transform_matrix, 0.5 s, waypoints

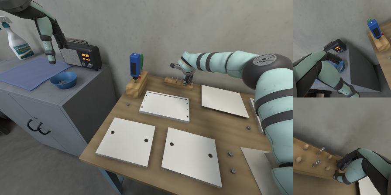R 680 -416 37, 0 0 -100, 50 -86 0, 16, tips 13 25 105, 20 53 106, 5 54 105. L 522 123 317, 0 0 -100, -100 0 0, 81, tips 13 10 103, 18 -89 104, 3 -90 105. Base. Head -14 32. Camera 179 -22 441, 71 -20 -68, -24 -97 4
right matrix: 0.863 0.504 0.000 0.680 0.504 -0.863 -0.004 -0.416 -0.002 0.004 -1.000 0.037; gripper: 0.016; thumb: 0.013 0.025 0.105; index: 0.020 0.053 0.106; middle: 0.005 0.054 0.105
left matrix: 0.001 -1.000 -0.002 0.522 -1.000 -0.001 0.001 0.123 -0.001 0.002 -1.000 0.317; gripper: 0.081; thumb: 0.013 0.010 0.103; index: 0.018 -0.089 0.104; middle: 0.003 -0.090 0.105
base: 0.000 0.000 0.000
head: -0.245 0.563

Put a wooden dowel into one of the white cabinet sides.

right matrix: 0.863 0.505 0.000 0.679 0.505 -0.863 -0.004 -0.416 -0.002 0.004 -1.000 0.036; thumb: 0.013 0.026 0.104; index: 0.020 0.052 0.105; middle: 0.005 0.053 0.105
left matrix: 0.001 -1.000 -0.001 0.522 -1.000 -0.001 0.000 0.123 0.000 0.001 -1.000 0.317
